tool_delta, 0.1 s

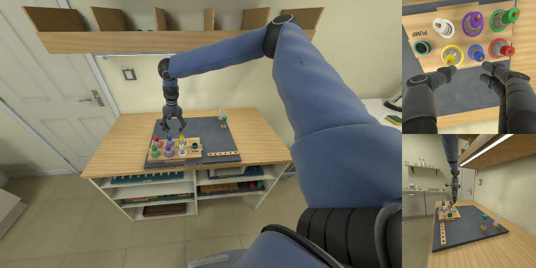R -169 529 642, -8 100 1, -99 -8 11, 52, tips 0 -38 177, 15 37 178, -15 36 178. Base. Head -20 41. Camera 672, 0 66 75, 100 0 0

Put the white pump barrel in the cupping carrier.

R469467486501491500501t500499500i500500500m500500500 B500500500
